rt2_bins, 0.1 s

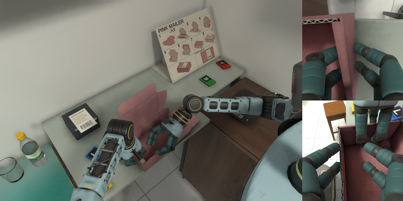R 433 -34 920, 11 81 -58, 99 -14 -1, 36, tips 19 -26 131, 19 25 131, -19 26 131, -19 -26 131. L 478 39 879, -1 -17 -99, 11 98 -17, 2, tips 18 8 130, 19 -11 132, -19 -8 131, -19 11 132. Base. Camera 135 288 1639, 49 -49 -72, -72 -70 -1

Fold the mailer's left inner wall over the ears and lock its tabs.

0 124 127 134 134 128 133 71 128 125 128 128 131 128 128 131 128 128 121 129 128 128 128 128 128 128 255 127 128 129 128 128 128 128 127 129 128 128 128 128 128 128
